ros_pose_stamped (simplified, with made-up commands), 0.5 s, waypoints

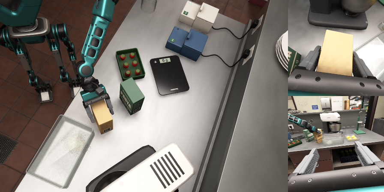R 371 -337 289, 68 73 -7, 73 -68 12, 94. L 645 317 136, 72 17 -67, 24 -97 0, 76. Camera 938 316 1051, -35 20 -92, 22 97 12
right_pose: {position: {x: 0.3715, y: -0.3374, z: 0.2893}, orientation: {x: -0.653, y: -0.330, z: -0.641, w: 0.232}}
right_gripper: {position: 0.0940}
left_pose: {position: {x: 0.6449, y: 0.3168, z: 0.1363}, orientation: {x: -0.908, y: -0.110, z: -0.402, w: 0.046}}
left_gripper: {position: 0.0760}

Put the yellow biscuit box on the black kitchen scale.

right_pose: {position: {x: 0.3714, y: -0.3374, z: 0.2893}, orientation: {x: -0.653, y: -0.330, z: -0.641, w: 0.232}}
left_pose: {position: {x: 0.6473, y: 0.3174, z: 0.1332}, orientation: {x: -0.908, y: -0.110, z: -0.403, w: 0.046}}
left_gripper: {position: 0.0600}
